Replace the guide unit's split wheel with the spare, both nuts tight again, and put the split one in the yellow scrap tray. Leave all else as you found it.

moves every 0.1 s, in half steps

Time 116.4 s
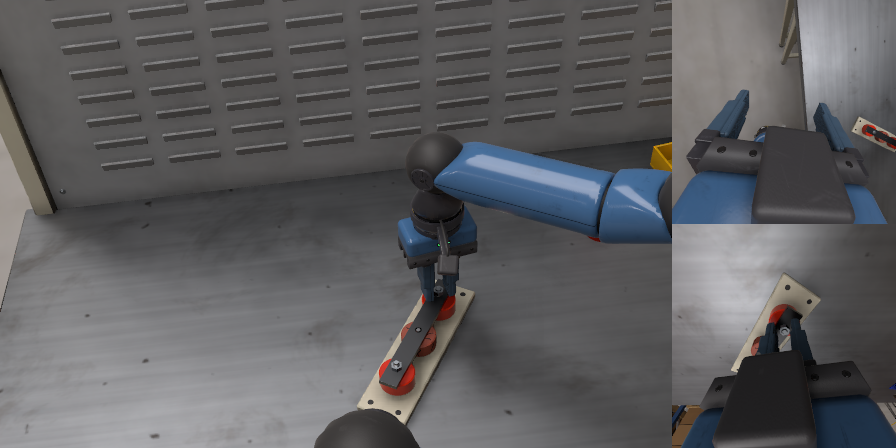C543 R509734467500600500599500516021e577661427 L460678341451586513519496598094e540687319

R500498500500614500500
R500500500500612500500
R500500500500612500500
R500498500500614500500
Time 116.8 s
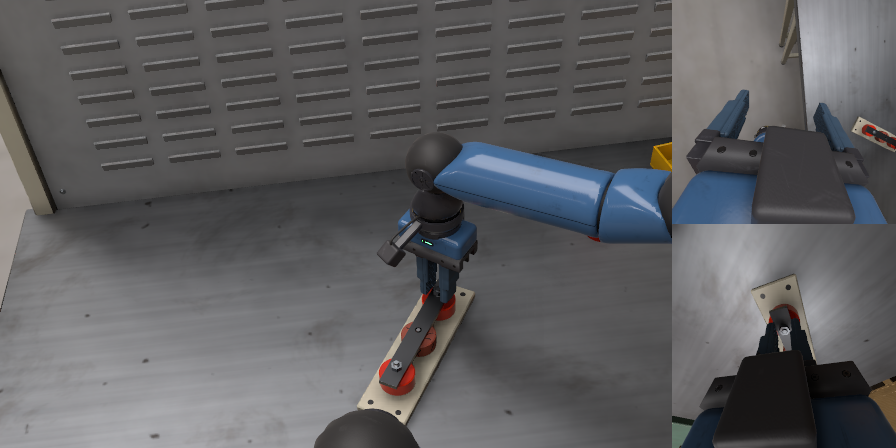C543 R509734467500600500576500435021e577661427 L460678341451586513519496598094e540687319

R500498500500606500479
R501500498500564500500
R501500498500522500500
hold
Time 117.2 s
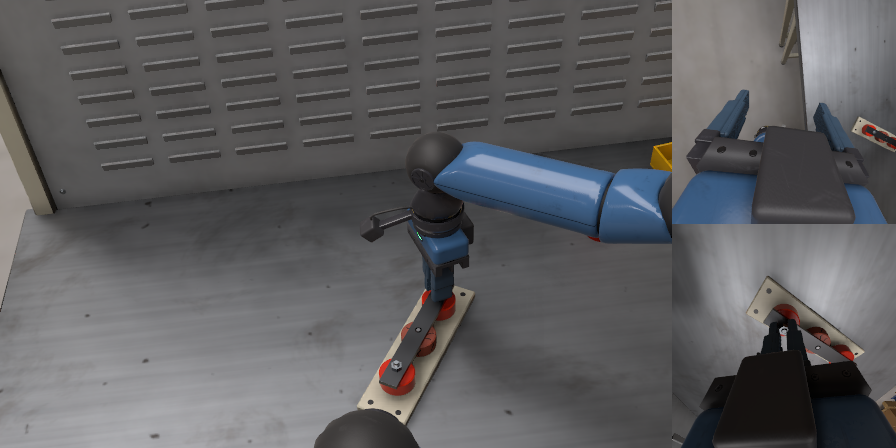C543 R509733467500600500534500406013e577661427 L460678341451586513519496598094e540687319

hold
hold
R500500500500490500500
R500500500500450500500
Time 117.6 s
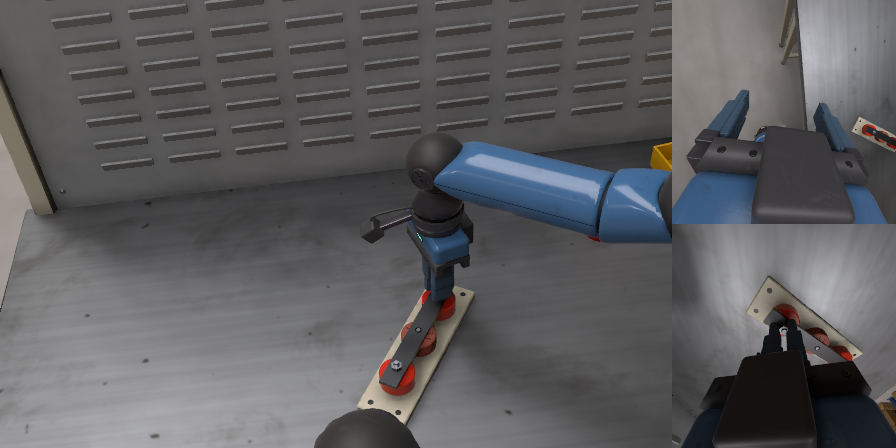C543 R509733467500600500542500409012e577661427 L460678341451586513519496598094e540687319

R500500500500410500500
R500500500500392500500
R500500500500388500500
R500500500500386500500
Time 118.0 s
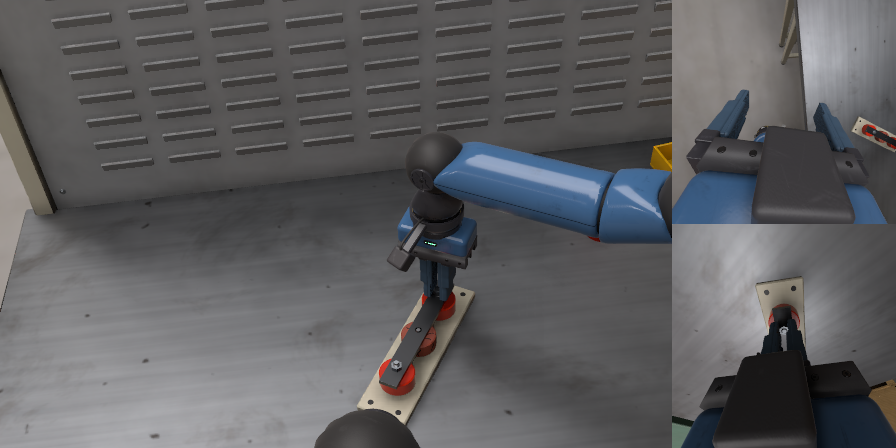C543 R509733467500600500595500469012e577661427 L460678341451586513519496598094e540687319

R500500500500386500500
R500500500500388500500
R500500500500388500500
R500500500500388500500
